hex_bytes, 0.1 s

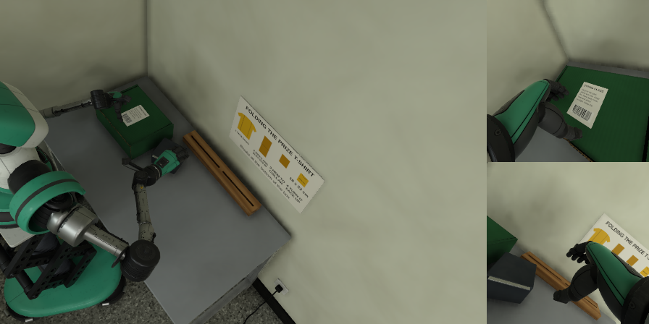R -20 1337 859, 35 81 47, 49 -59 64, 80, tips 15 -1 124, 22 94 125, 4 95 125, -13 95 121, -28 96 107. L -266 1381 1112, 24 97 2, 4 0 -100, 80, tips 15 1 125, 21 -94 125, 4 -94 125, -13 -95 121, -28 -96 107. Base. Camera 1534, 16 82 54, 98 -19 0

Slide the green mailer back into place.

8008008008008008002A880080080080080080080080080080080080080080080078684F7ED8378537512A4800800800800800800800800800800800800800800800800800800
